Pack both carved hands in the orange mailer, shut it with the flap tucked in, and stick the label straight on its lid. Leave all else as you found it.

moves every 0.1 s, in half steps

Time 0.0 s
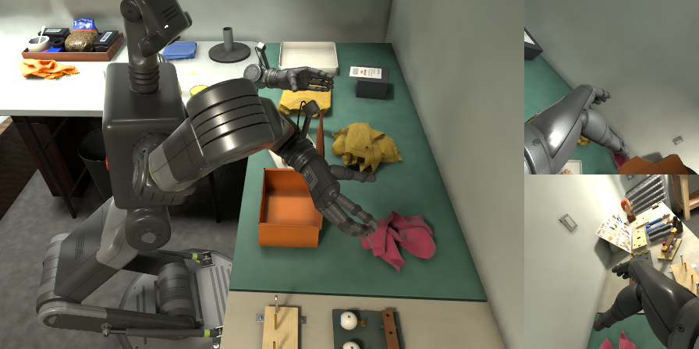C542 R546639385592536486482507402096t515488623i521606624m504606625r487607622l472604602e487576361 L532652518537487408408506462096t515512623i521394624m504394625r487393622l472396602e433710538

R498498501 L498498501
Lm500502500
Li498500500m500519499r500511501l500502501
Li496500500m500544485r500542494l502524507
Li495500500m502555462r502563467l506554496
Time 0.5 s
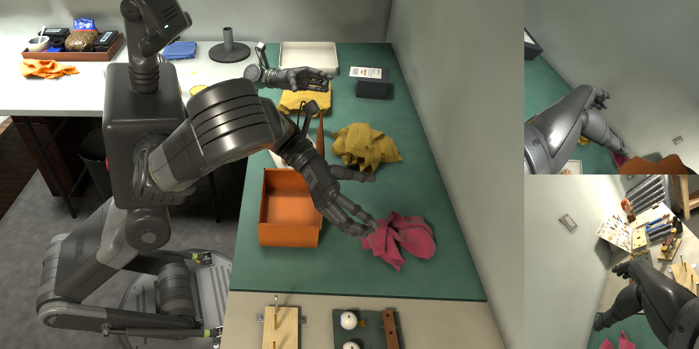C542 R546639385592536486482507402096t515488623i521606624m504606625r487607622l472604602e487576361 L532652518537487408408506462086t515512623i518395624m504427618r487422620l473411608e433710538

Lm502541456r503551448l507561468
Li498500500m502518469l505539455
Ll501511465
Lm500501494l500499483
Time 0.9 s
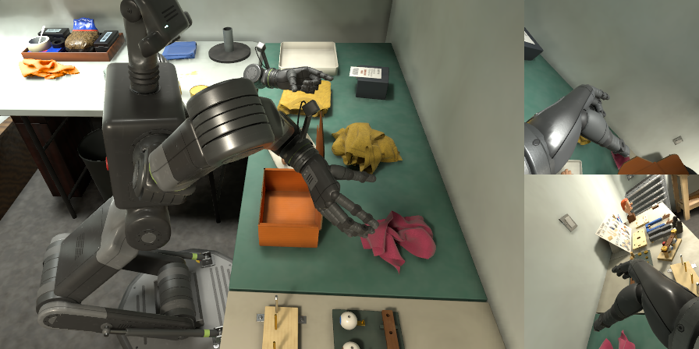C542 R546639385592536486482507402096t515488623i521606624m504606625r487607622l472604602e487576361 L532652518537487408408506462072t515512623i516395624m506456579r490460571l478461564e433710538

Lm500500495r500500495
Rm500498500
Ri498500500m500481499r500489501l500498501
Ri496500500m500456485r500458494l502476507
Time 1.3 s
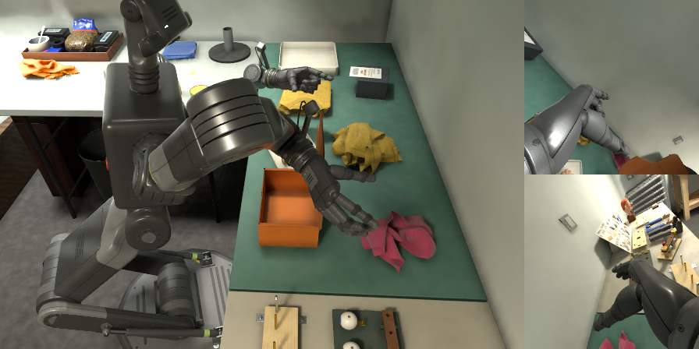C542 R546639385592536486482507402096t515488623i520606624m504594625r487600622l472602603e487576361 L532652518537487408408506462072t515512623i516395624m506456574r490460567l478461560e433710538

Ri495500500m502445462r502437467l506446496
Rm502459456r503449447l507439468
Ri498500500m502482469r502476456l505461455
Rr501496479l501489465
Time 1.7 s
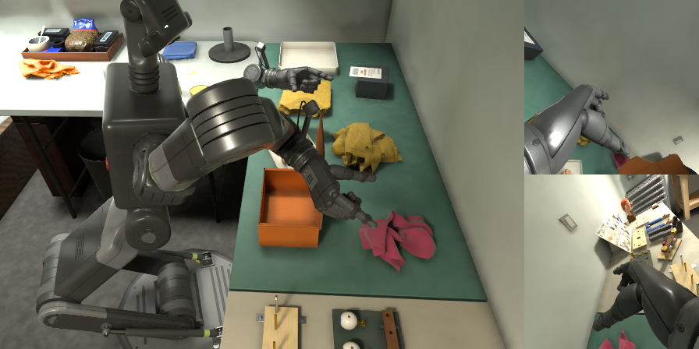C542 R546639385592536486482507402071t515488623i516604624m506544580r490539572l479538570e487576361 L532652518537487408408506462072t515512623i516395624m506456574r490460566l478461560e433710538

Rm500499493l500501483
Rr500500498
Rr500501496l501500497 B497502495
B489508483
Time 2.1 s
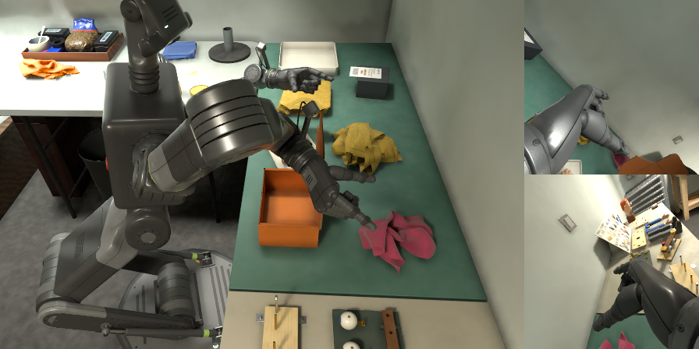C542 R546639384592537485481507402072t515488623i516605624m506543575r490540568l479539560e486576361 L533653518536487408407505463072t515512623i516395624m506456574r490460566l478461560e433710538

Rr500500498 B478516466
Rr500500499 B468525450
B460531439
B456534432
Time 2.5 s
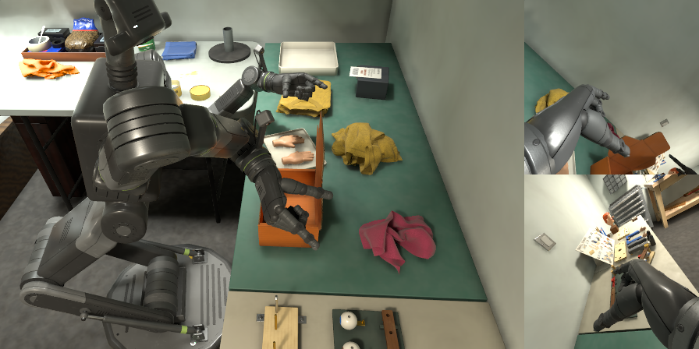C542 R516639373589536471467507406072t515488623i516605624m506543575r490540566l479539560e459576359 L524652507521487403403506478072t515512623i516395624m506456574r490460566l478461560e430711542

B455535431
B457534433
B462530440
B470523452
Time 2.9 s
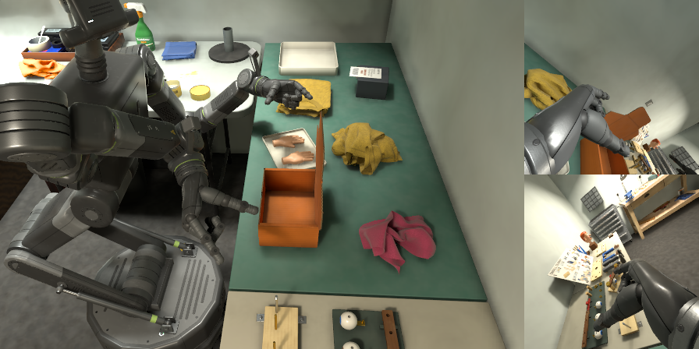C542 R480639366582536455450507414072t515488623i516605624m506543575r490540566l479539560e420576363 L513652497503487401400506496072t515512623i516395624m506456574r490460566l478461560e427710548

B480515467
B490507484
hold
hold
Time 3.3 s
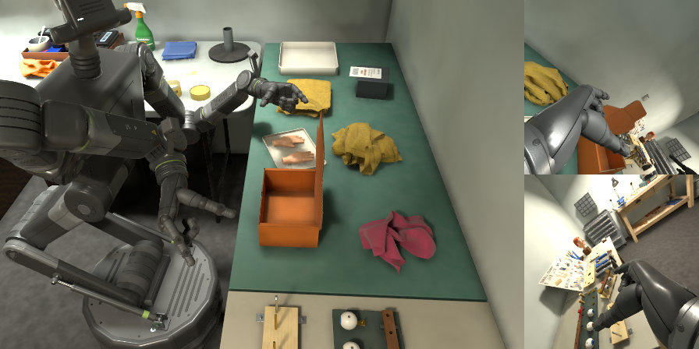C542 R473639365580536452446507416072t515488623i516605624m506543575r490540566l479539560e408576366 L511652494499487401400505501072t515512623i516395624m506456574r490460566l478461560e427710550

hold
hold
hold
hold
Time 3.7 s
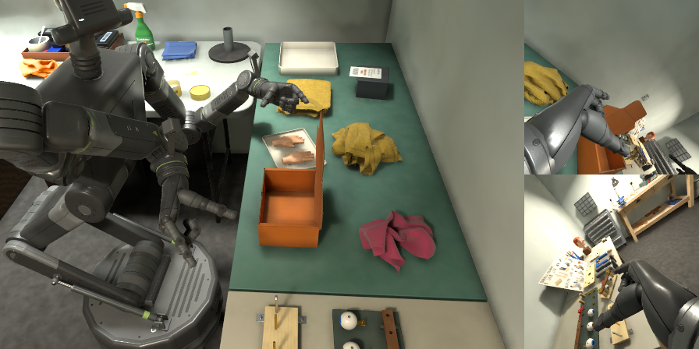C542 R473639365580536452446507416072t515488623i516605624m506543575r490540566l479539560e408576366 L511652494499487401400506501072t515512623i516395624m506456574r490460566l478461560e427710550

hold
hold
hold
R497496497501502497500
R495490489503508491500
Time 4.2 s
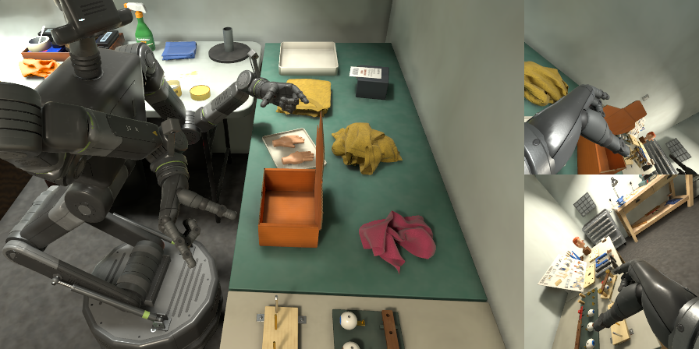C542 R472639365580536451445508417072t515488623i516605624m506543575r490540566l479539560e408576366 L511652494499487401400505501072t515512623i516395624m506456574r490460566l478461560e426710550

R492486480507514483500
R489482470511520476500e478502490
R484478461513526469500e471502488
R479472454515532462500e466504484
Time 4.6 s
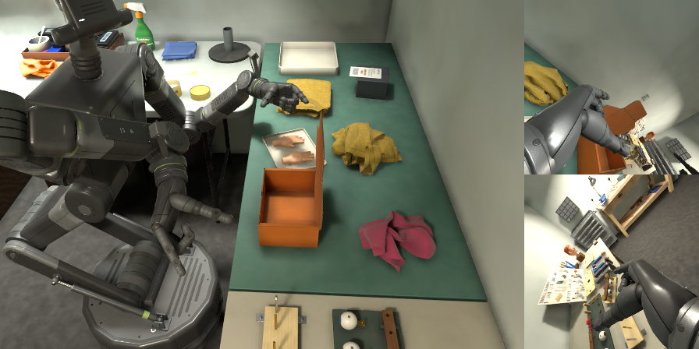C542 R470635357577525441436526428072t515488623i516605624m506543575r490540566l479539560e404577364 L511652494499487401400505501072t515512623i516395624m506456574r490460566l478461560e426711550

R473472448517538455500e462510478
R467472441521544447500e457514476
R459476435522548443500e452518473
R451478431525554438500e447522471
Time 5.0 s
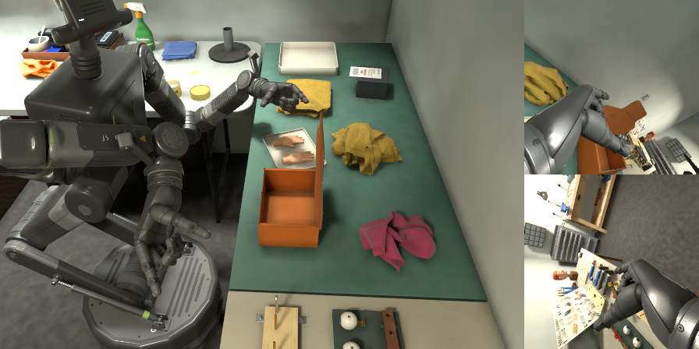C542 R463629345564511424433557452072t515488623i516605624m506543575r490540566l479539560e395580358 L511652494499487401400506501072t515512623i516395624m506456574r490460566l478461560e426710550

R445486431525560433500e447528471
R439494433526566429500e447534471
R437504438526570429500e449542470
R436512444527574426500e448548468
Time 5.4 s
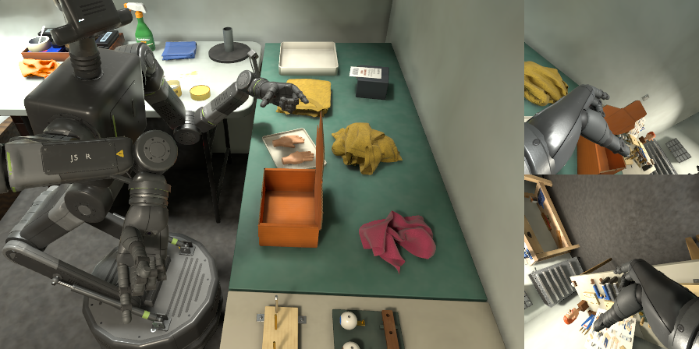C542 R448629329520505402464593498072t515488623i516605624m506543575r490540566l479539560e383587352 L511652494499487401400506501072t515512623i516395624m506456574r490460566l478461560e426710550

R439524452527578426500e452554469
R443534459528582428500e457558469
R451544469530584434500e464562472
R460550481532588435500e468566472
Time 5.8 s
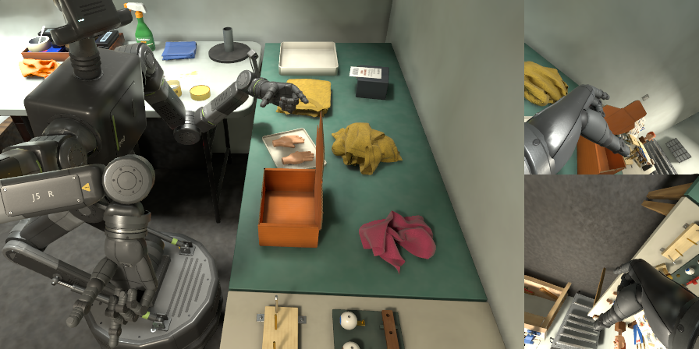C542 R435638321470529409521595524072t515488623i516605624m506543575r490540566l479539560e374599346 L511652494499487401400506501072t515512623i516395624m506456574r490460566l478461560e426711550

R472556492531590440500
R485554500532590448500
R497554509534588456500e495570478
R510552518536586461500e502572480
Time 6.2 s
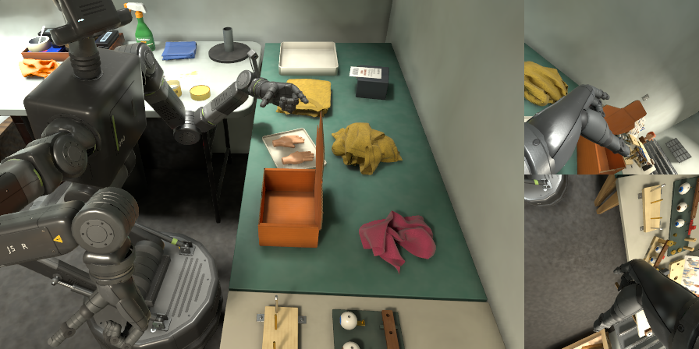C542 R431651323440564452566573516072t515488623i516605624m506543575r490540566l479539560e371613341 L511652494499487401400506501072t515512623i516395624m506456574r490460566l478461560e426710550

R522548523536584468500e509570482
R531542526536580474500e519562486
R539534530536576480500e524558488
R544528532536570487500e528556489
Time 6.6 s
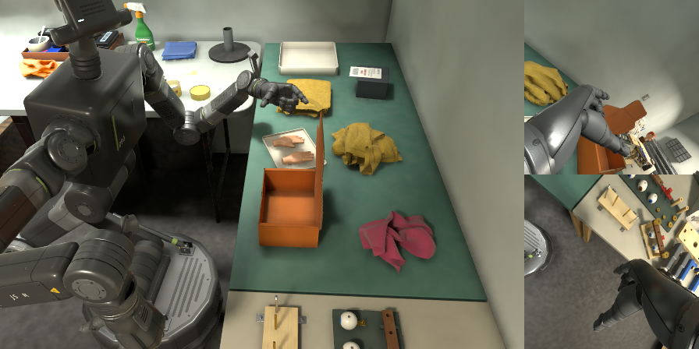C542 R438661330441580507580559491072t515488623i516605624m506543575r490540566l479539560e374627337 L511652494499487401400505501072t515512623i516395624m506456574r490460566l478461560e426711550

R548520531533564492500
R549514531530558497500
R549510531530554501500e536538495
R547504529528548504500e533528498
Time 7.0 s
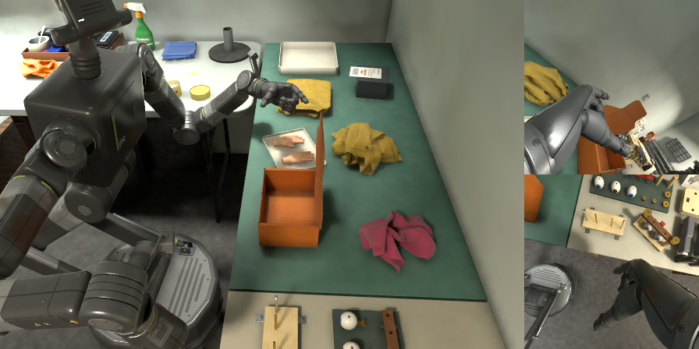C542 R449664338453575547573563473072t515488623i516605624m506543575r490540566l479539560e381636336 L511652494499487401400506501072t515512623i516395624m506456574r490460566l478461560e426710550

R546500525526542504500
R541498523523536505500
R536496522518530505500
R529494518514524506500
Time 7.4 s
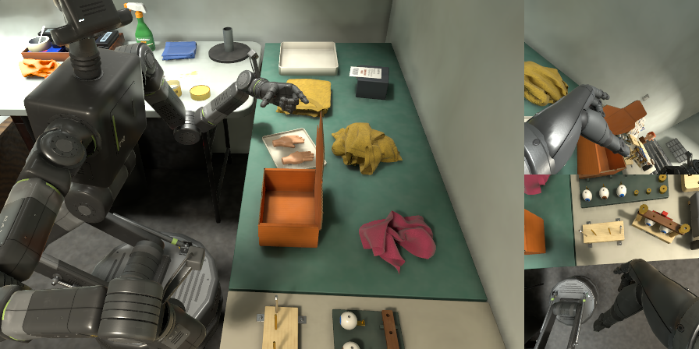C542 R458663343465564568563570466072t515488623i516605624m506543575r490540566l479539560e387641336 L511652494499487401400505501072t515512623i516395624m506456574r490460566l478461560e426710550

R524496516512518505500e517506501
R516496512509514503500
R509496508505508503500
hold
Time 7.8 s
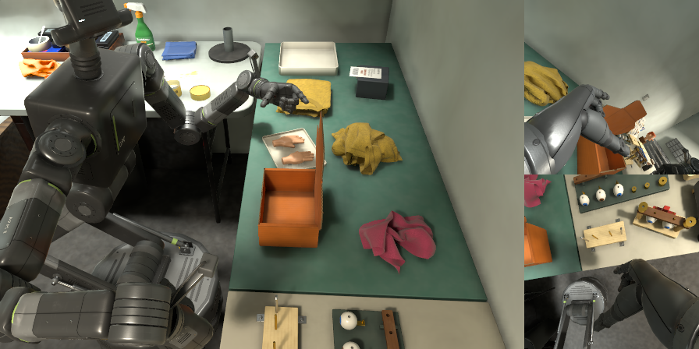C542 R461663345469559574558574465072t515488623i516605624m506543575r490540566l479539560e390642337 L511652494499487401400505501072t515512623i516395624m506456574r490460566l478461560e427711550

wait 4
R499496503
R499494504
hold
hold
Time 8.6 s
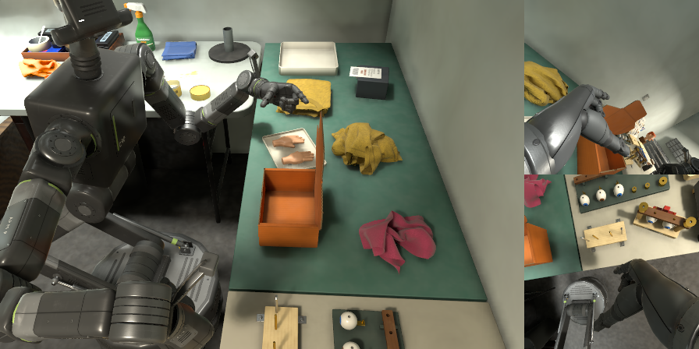C542 R461662345469559574558574465072t515488623i516605624m506543575r490540566l479539560e390643337 L511652494499487401400506501072t515512623i516395624m506456574r490460566l478461560e427711550

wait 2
L496494495505502494500
L490486482514506485500
L483478466527512473500e536476527
L475474453538516461500e551464543
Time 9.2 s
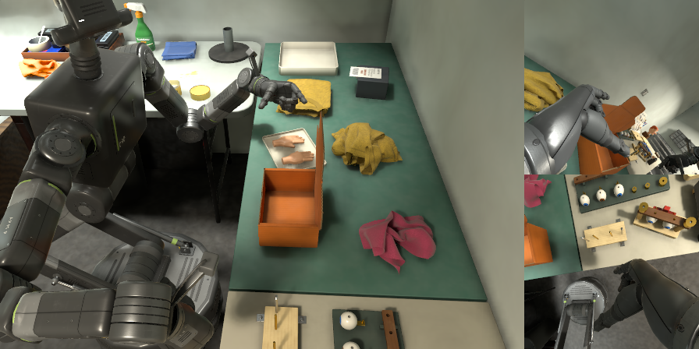C542 R461662345469559574558574465072t515488623i516605624m506543575r490540566l479539560e390643337 L509650490493497400401515506072t515512623i516395624m506456574r490460566l478461560e430708552

L469476447551520448500e563450554
L463484449561522439500e569436560
L461496456568524430500e570420568
L464512472573526427500e565408574
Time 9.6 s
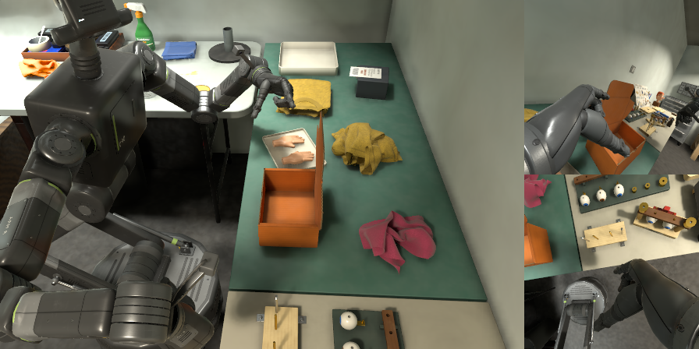C542 R461662345469559574558574465072t515488623i516605624m506543575r490540566l479539560e390642337 L502649479487543410418546534072t515512623i516395624m506456574r490460566l478461560e444696565

L470526493579528425500e558394578
L481534519580528427500e541386577
L491538545580528429500e524384576
L500538567576526436500e508388571
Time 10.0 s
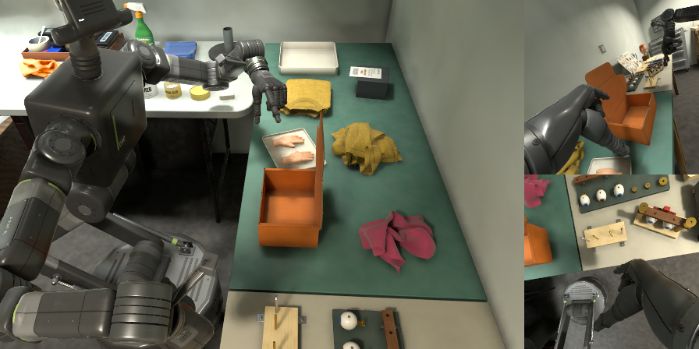C542 R461662345469559574558574465072t515488623i516605624m506543575r490540566l479539560e390642337 L499658483508586450456548576072t515512623i516394624m506456574r490460566l478461560e453673581

L507534582571524446500e493396565
L511526589562520457500e482408556
L511518589554518466500e475422548
L509514581546514473500e472438538
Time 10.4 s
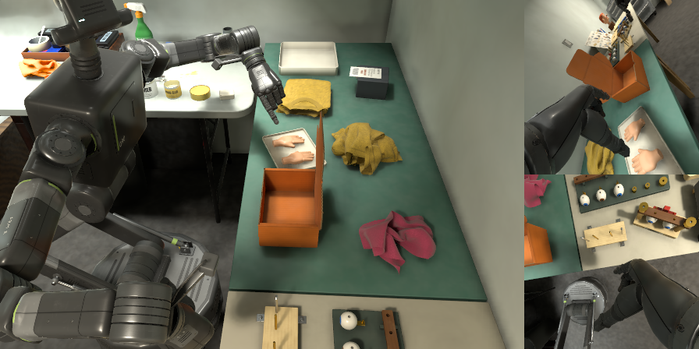C542 R461662345469559574558574465072t515488623i516605624m506543575r490540566l479539560e390643337 L502665502534594490481517597072t515512623i516394624m506456574r490460566l478461560e449654593

L506508565534510481500e475454527
L502504547524506488500e481470519
L500500527513504494500e488484510
L499500511
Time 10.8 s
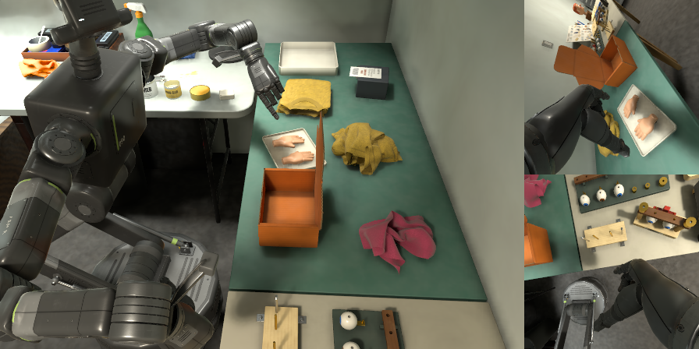C542 R461662345469559574558574465072t515488623i516605624m506543575r490540566l479539560e390642337 L503666512543590505487500599072t515512623i516394624m506456574r490460566l478461560e445647597

hold
L498498501500500500500
hold
R502496506501504502500t500504501i500497501 L498498501t500496501i500503501
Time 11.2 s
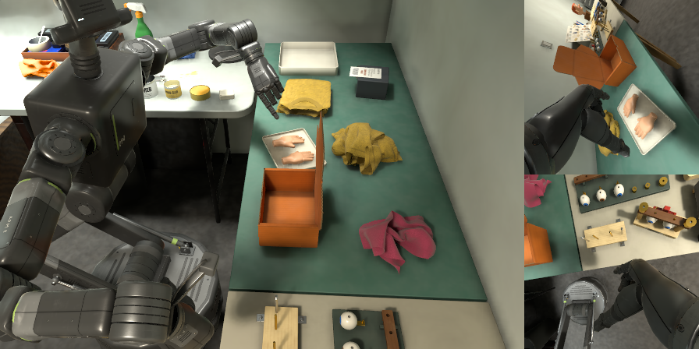C542 R461662345469559574558574465072t515488623i516605624m506543575r490540566l479539560e390642337 L503666513543590506487500599072t515512623i516394624m506456574r490460566l478461560e445646597

R517490514504510507500t500509501i500491501 L501502502t500491501i500509501
R536486527508516512500t500511501i500489501 L501504504t500489501i500511501
R557480541513526521500t500513500i500488500e566506509 L502506506t500487500i500512500
R571474551517534526500t500512500i500487500e573490511 L502508506t500488500i500513500
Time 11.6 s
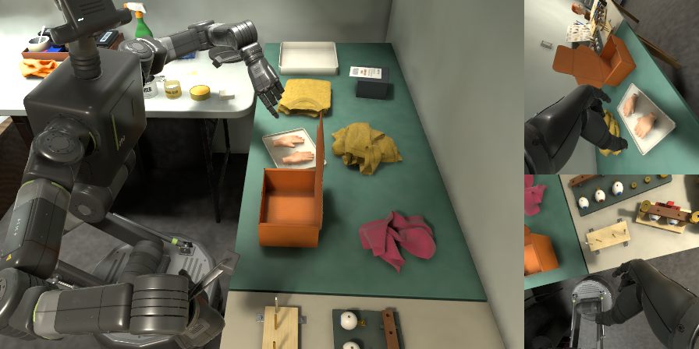C542 R468660350473552581547580463054t515500624i516593625m506543575r490540566l479539560e399644338 L503667513544590506487500599054t515500624i516407625m506456574r490460566l478461560e444647598

R576470556517538528500t500513500i500487500e576482514 L502508506t500487500i500512500
R575470558517538528500t500504500i500496500e570476516 L502508506i500509500r500499499l500500499
R575470558518538530500t500515499i500487499m500500498r500501498l500500498e567472519 L502510506t500499500i500501500
R575470558518538530500t500502500i500496500m500500499r500501500l500500499e566476523 L502514508t500497500i500504500
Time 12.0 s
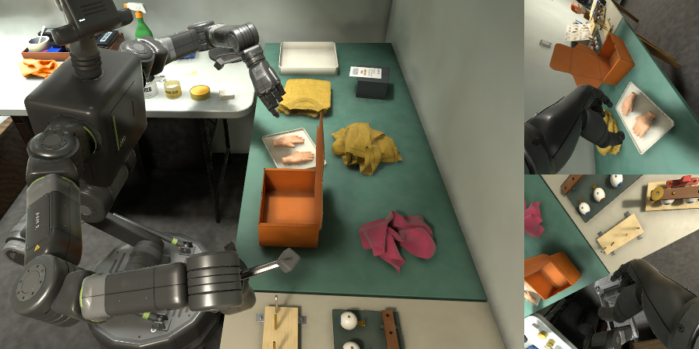C542 R485654362488537592518592465036t515511624i516581625m506543574r490540566l479539559e414640341 L504669514543590506487500599036t515489624i516419625m506456574r490460566l478461559e444647598

R575472558517538528500t500503500l500500501e565478526 L502514508t501485499i501515499m500500498r500500498l501500498
R573472559517538528500t500499500m500500501r500500501l500500501e561482529 L500514508t500498500i500501500m501500500r500500501l501500500
R574474561518538530500 L500512506i499496500m500500501
R573476565518538530500 L502512506m500500501l500500501
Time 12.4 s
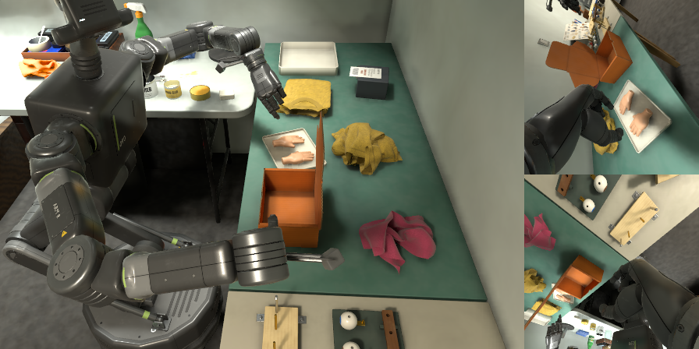C542 R502648375507525597490597476031t515515624i516578625m506543574r490541566l479539560e427636348 L505672515543590506487500599030t516484624i516422625m506456574r490460566l479461559e442648599

R573482573517538528500 L502510506
R571488578517538528500 L502508506
R566496584515536529500 L499506504
R556502577513530523500 L499504503
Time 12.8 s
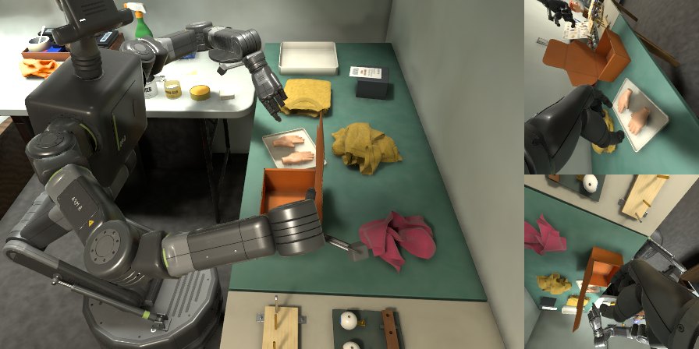C542 R518645391528517594466594494030t515515624i516578625m506543574r490541566l479539560e438636355 L505675516543590506487500599034t515487624i515419625m506456574r490459566l479461559e441648599

R539504559511522515500 L499504503
R524502536507514510500 L501502502
R510500520
R503498510501502502500
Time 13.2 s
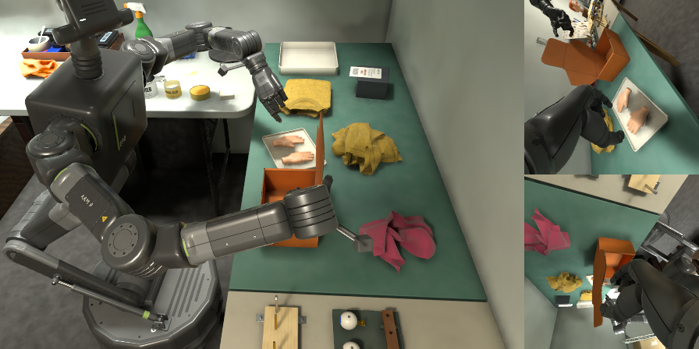C542 R525646400537515592457590503030t515515624i516578625m506543574r490541566l479539560e442637359 L506676517543590506487500599035t515487624i515419625m506456574r490460566l479461559e441648600

R499498503500502500500
R497498499
hold
hold
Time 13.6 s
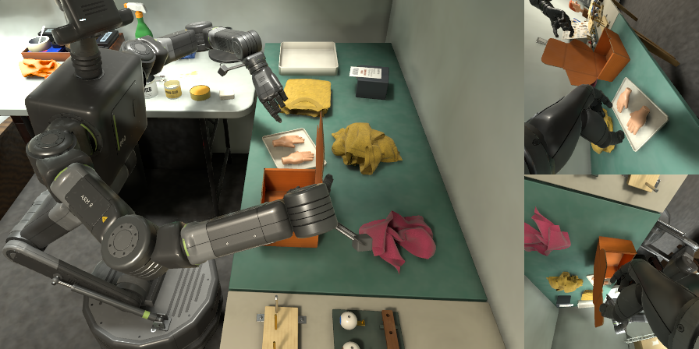C542 R525646400538515591457590503030t515515624i516578625m506543574r490541566l479539560e442638359 L506676516543590506487500599035t515487624i515419625m506456574r490460566l479461559e441648600

hold
hold
R497498499
L496496499
R497498499
R497498499
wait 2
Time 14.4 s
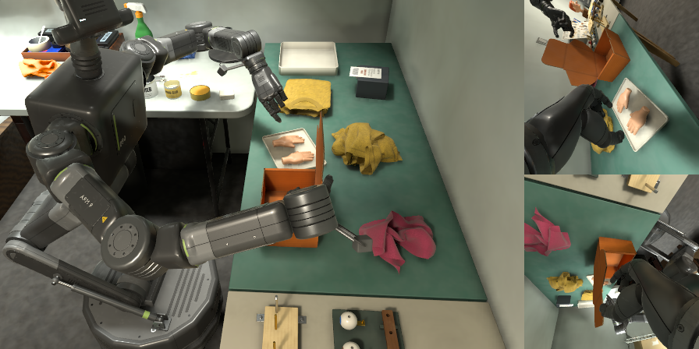C542 R525646400538515591457590503030t515515624i516578625m506543574r490541566l479539560e442638359 L505675516543590506487500599035t515487624i515419625m506456574r490459566l479461559e441648600

L502510499
L508526498
L517548495
L524564495500498500500
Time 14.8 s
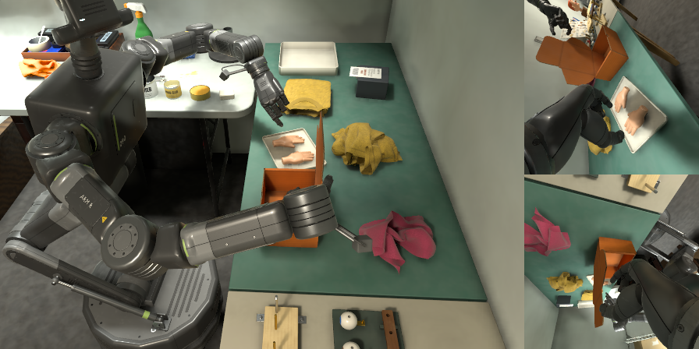C542 R525646400538515591457590503030t515515624i516578625m506543574r490541566l479539560e442638359 L507681516543590506487500599035t515487624i515419625m506456574r490459566l479461559e441650599

L524570495
L520566496
L510556497
L502544499
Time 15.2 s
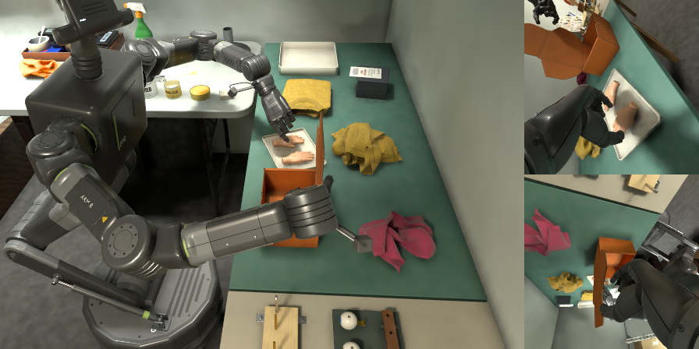C542 R525646400538515591457590503030t515515624i516578625m506543574r490541566l479539560e442638359 L512695515543590506486500599035t515487624i515419625m506456574r490459566l479461559e442656597

L499532498
L497524499
L498512501
hold
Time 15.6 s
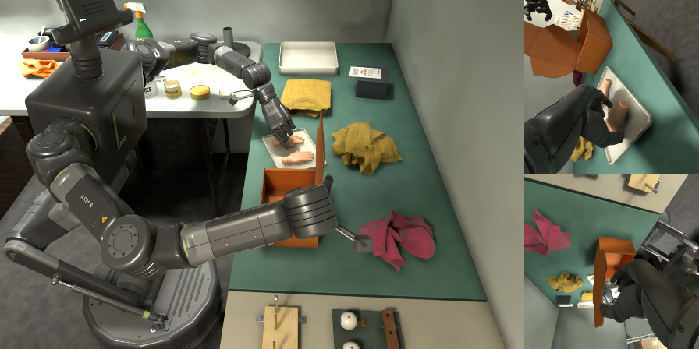C542 R525646400538515591457590503030t515515624i516578625m506543574r490541566l479539560e442638359 L512701515543590506486500599035t515487624i515419625m506456574r490459566l479461559e442657597

L498498501
hold
Lt500498500i500501500
Lt500494500i500505500
hold
Li500505500
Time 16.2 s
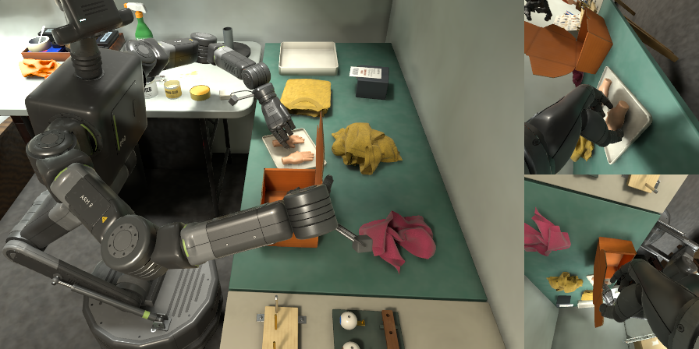C542 R525646400538515591457590503030t515515624i516578625m506543574r490541566l479539560e442638359 L512701515543590506486500599028t515483624i515423625m506456574r490459566l479461559e442657597

Lt499496500i500505500
Lt499499500i500501500
Lt500495499i501505499m500500499r500500498l500500499
Lt501490499i501509499m500500497r500500497l500500497
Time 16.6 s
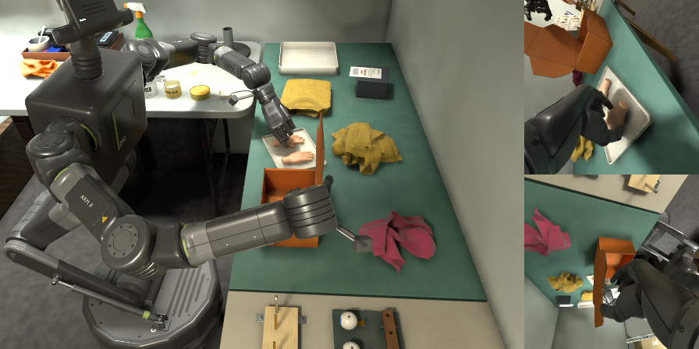C542 R525646400538515591457590503030t515515624i516578625m506543574r490541566l479539560e442638359 L512701515543590506486500599026t515482624i515425625m506456574r490459565l479461559e442657597

Ll501500497
Lt501490499i501510499m500500497r500500497
Lt501489498i501511498m500500497r500500497l501499498
L498486501m500500497l500500498
